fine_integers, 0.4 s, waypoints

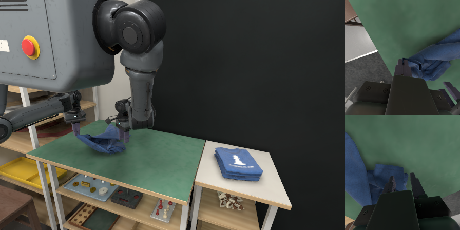R 430 65 77, 0 0 -100, -42 -91 0, 42. L 299 280 130, -1 0 -100, 87 -50 -1, 3. Base. Camera -373 -460 571, 91 26 -33, 30 -95 7
43049,6494,7739,-30644,6786,-5,4213,29909,27951,12967,-27158,-15709,153,316,0,0,0

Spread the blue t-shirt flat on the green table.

43237,6574,7327,-30547,7191,-22,4213,29886,27962,12967,-27144,-15723,159,0,-8,13,2
